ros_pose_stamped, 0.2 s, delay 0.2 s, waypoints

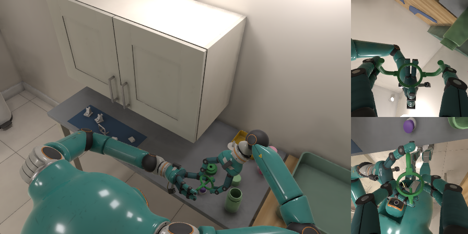R 366 -189 199, -39 44 -81, -31 -89 -34, 51, tips 0 -35 145, 12 33 147, -12 35 147. L 347 -177 173, -6 -99 15, 89 -12 -45, 126, tips 0 77 145, 12 -67 147, -12 -69 146. Base. Camera -194 -353 1063, 63 34 -70, 51 -86 3
right_pose: {position: {x: 0.3657, y: -0.1888, z: 0.1989}, orientation: {x: -0.944, y: 0.112, z: 0.230, w: 0.207}}
right_gripper: {position: 0.0515}
right_thumb: {thumb_x: 0.0000, thumb_y: -0.0346, thumb_z: 0.1452}
right_index: {index_x: 0.0115, index_y: 0.0330, index_z: 0.1466}
right_middle: {middle_x: -0.0115, middle_y: 0.0350, middle_z: 0.1467}
left_pose: {position: {x: 0.3470, y: -0.1769, z: 0.1734}, orientation: {x: 0.357, y: 0.547, z: -0.656, w: 0.377}}
left_gripper: {position: 0.1261}
left_thumb: {thumb_x: 0.0000, thumb_y: 0.0766, thumb_z: 0.1447}
left_index: {index_x: 0.0115, index_y: -0.0671, index_z: 0.1465}
left_middle: {middle_x: -0.0115, middle_y: -0.0694, middle_z: 0.1464}
base: {forward: 0.0000, left: 0.0000, turn_left: 0.000}

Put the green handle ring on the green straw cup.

right_pose: {position: {x: 0.3809, y: -0.2147, z: 0.2189}, orientation: {x: -0.945, y: 0.220, z: 0.178, w: 0.161}}
right_gripper: {position: 0.0365}
right_thumb: {thumb_x: 0.0000, thumb_y: -0.0237, thumb_z: 0.1429}
right_index: {index_x: 0.0115, index_y: 0.0243, index_z: 0.1454}
right_middle: {middle_x: -0.0115, middle_y: 0.0252, middle_z: 0.1454}
left_pose: {position: {x: 0.3455, y: -0.1546, z: 0.1434}, orientation: {x: 0.379, y: 0.588, z: -0.587, w: 0.408}}
left_thumb: {thumb_x: 0.0000, thumb_y: 0.0849, thumb_z: 0.1396}
left_index: {index_x: 0.0115, index_y: -0.0827, index_z: 0.1415}
left_middle: {middle_x: -0.0115, middle_y: -0.0826, middle_z: 0.1414}
base: {forward: 0.0003, left: -0.0003, turn_left: 0.000}
